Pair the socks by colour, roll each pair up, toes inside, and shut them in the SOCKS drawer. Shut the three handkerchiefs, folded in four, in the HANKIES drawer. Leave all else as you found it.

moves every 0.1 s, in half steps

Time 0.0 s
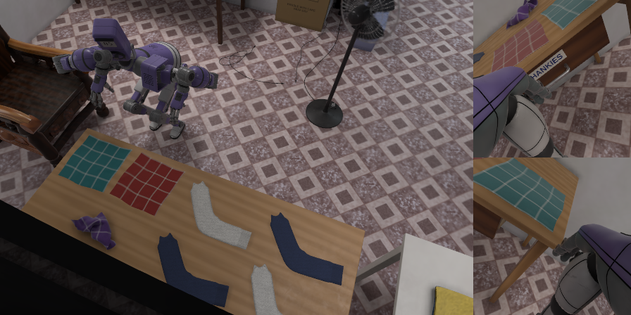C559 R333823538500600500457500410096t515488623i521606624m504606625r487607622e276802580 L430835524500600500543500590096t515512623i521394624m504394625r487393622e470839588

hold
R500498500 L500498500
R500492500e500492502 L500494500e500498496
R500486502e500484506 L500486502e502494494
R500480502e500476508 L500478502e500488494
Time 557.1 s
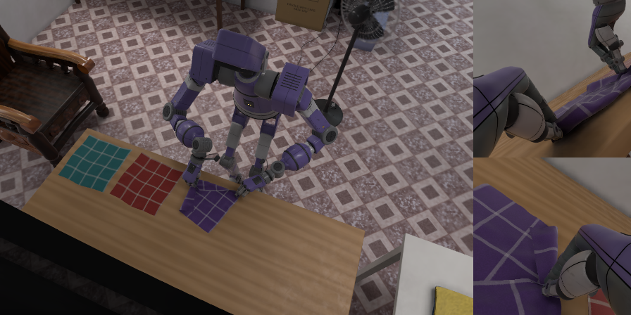C559 R460836417501600497444499417000t515541625i516553626m506543564r490542556e432806500 L511838405439572466557569544000t513460626i517450625m507455563r490456556e614805471

R493468514490490493500r500501499 L493458484512500497500
R493460514488490492500m500501499r500502499 L494454481514498496500
R493456514488490492500m500501499 L491454480513498494500
R491454510487488490500 L492450477515498493500
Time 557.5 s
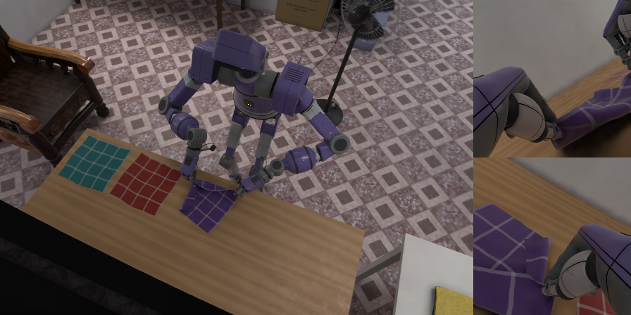C559 R458827420507599489451494413000t515541625i516553626m506545563r490544555e426803506 L509828401442577473559563551000t513460626i517450625m507455563r490456556e621791448

R492456506487488490500e468474525 L492450477515498493500
R492456501489488490500 L492452477515498495500
R492454497489490490500 L492452477517498499500
R489454490488490488500 L492452477517500499500
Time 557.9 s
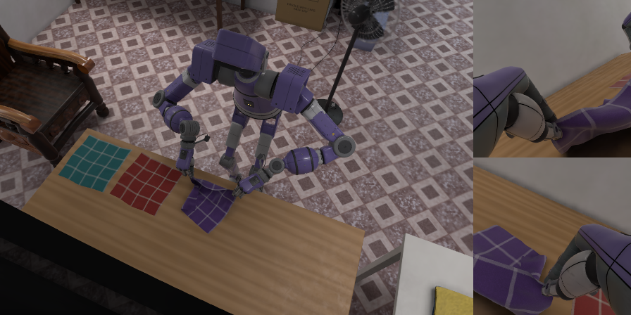C559 R457817419516597481457489410000t515541625i516552626m506545562r490544555e420798511 L507818396445581481559554559000t513460626i517450625m507455563r490456556e621779435

R486454482488490488500 L490452474517500499500
R483454477488490488500 L490452474518498501500
R482454475486490489500 L490452474518498501500
R482452475486490489500 L493450475518500501500
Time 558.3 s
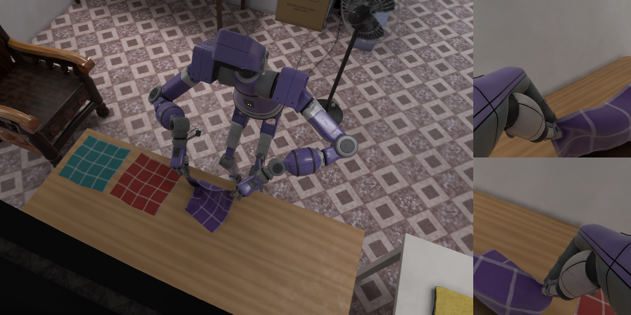C559 R454807414526593473463484408000t514541625i516552626m506545562r490544555e416793512 L505807391445583492559546566000t513460626i517450625m507455563r490456556e619770428

R482452475488490488500 L493450475518500501500
R485450476488492488500 L492450477518498501500
R487452480489492490500 L491450480517498499500
R488452483490492491500 L494450481513498501500
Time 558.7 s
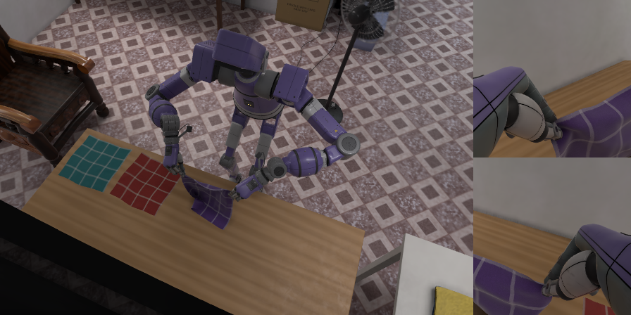C559 R451796409536588468468479408000t514541625i516552626m506545562r490544555e413789511 L504796386445583502558537572000t513460626i517450625m507455563r490456556e617762423

R489452485492494492500 L494450483512498503500
R491450484494496492500 L493448484512496503500
R491448484494496492500 L492448482512496503500
R492450486494496492500 L494450483510496502500e492476488
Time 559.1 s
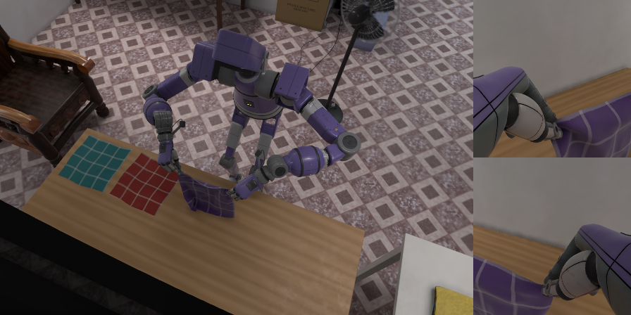C559 R449784406542584465470477408000t514541625i517552626m506545562r490544555e411786508 L502785383443582508555532577000t514460626i517450625m507455563r490456556e615758420

R492450488494496492500e489480485 L495450485510496502500
R493454490494496492500 L496452486510498502500
R496460491495498494500 L496458491510498502500
R497468493496498495500 L497466493508498503500
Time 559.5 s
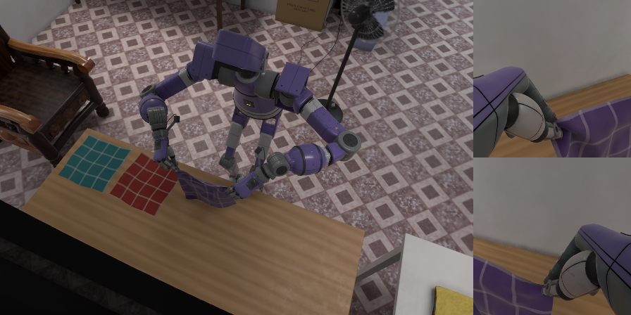C559 R448775403548580463471475408000t514541625i517552626m506545562r490544555e410782505 L501775380441580513553527580000t514460626i517450625m507455563r490456556e614753418

R498478495497498497500 L498476495
R498488496
hold
R500500500 L500500500
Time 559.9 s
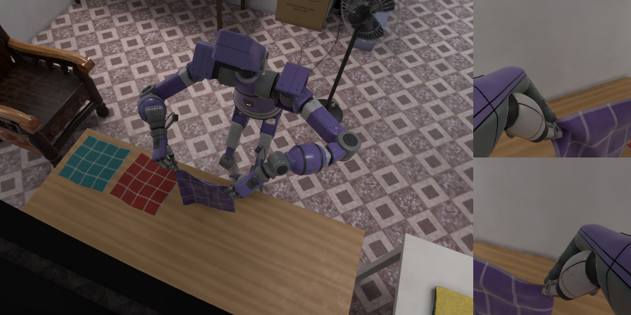C559 R448772403549579462471474408000t514541625i517552626m506545562r490544555e410782504 L501773380441579513553526580000t514460626i517450625m507455563r490456556e613753417

hold
hold
hold
hold
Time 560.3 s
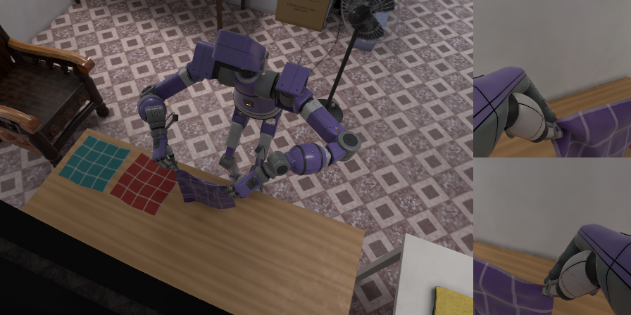C559 R448772403548579462471474408000t514541625i517552626m506545562r490544555e410782504 L501773380441579513553527580000t514460626i517450625m507455563r490456556e613753417

hold
hold
hold
hold
